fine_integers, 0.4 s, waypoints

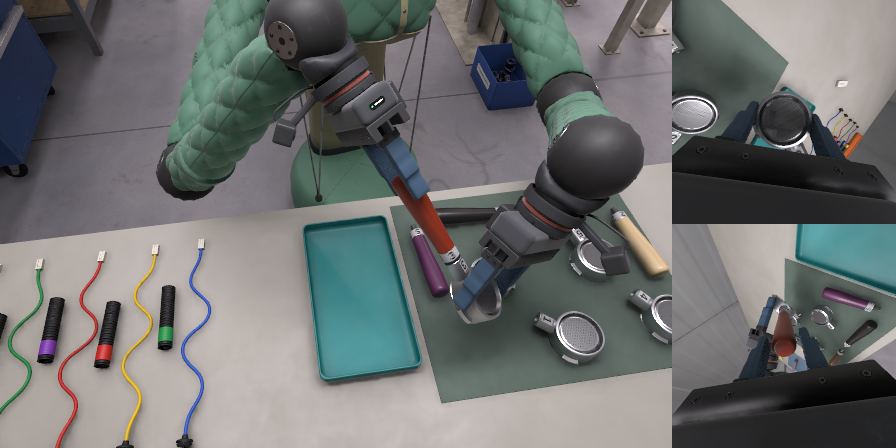R 818 -243 1100, 63 37 -68, -71 -8 -70, 42. L 933 -174 986, 21 -51 -84, 16 -83 54, 69. Camera 1113 -421 1506, -55 16 -82, 31 95 -2
81804,-24268,110026,-18483,14576,-3619,4165,93255,-17448,98624,25606,2923,2077,6906

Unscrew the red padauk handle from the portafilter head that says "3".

81803,-24266,110026,-11966,19907,-94,4164,93248,-17426,98776,25651,2874,2039,5924
